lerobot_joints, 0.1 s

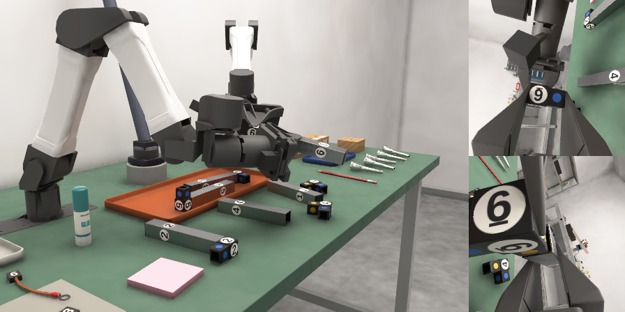R joints 27 22 131 -57 53 99, 414 34 945, 43 90 -9, 24 -2 97, 25. L joints 50 -15 158 -40 110 101, 324 10 951, 85 -49 -22, -24 1 -97, 46. Camera 868 -680 1103, -63 74 -22, 76 65 1
{"right_j1.pos": 26.9, "right_j2.pos": 22.2, "right_j3.pos": 130.9, "right_j4.pos": -56.8, "right_j5.pos": 52.8, "right_j6.pos": 99.0, "right_grip.pos": 33, "left_j1.pos": 50.2, "left_j2.pos": -14.8, "left_j3.pos": 157.8, "left_j4.pos": -39.6, "left_j5.pos": 109.8, "left_j6.pos": 101.2, "left_grip.pos": 62}

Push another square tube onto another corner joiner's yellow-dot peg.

{"right_j1.pos": 26.9, "right_j2.pos": 22.2, "right_j3.pos": 130.9, "right_j4.pos": -56.7, "right_j5.pos": 53.4, "right_j6.pos": 99.0, "right_grip.pos": 19, "left_j1.pos": 50.0, "left_j2.pos": -14.8, "left_j3.pos": 157.8, "left_j4.pos": -39.6, "left_j5.pos": 109.9, "left_j6.pos": 101.1, "left_grip.pos": 48}
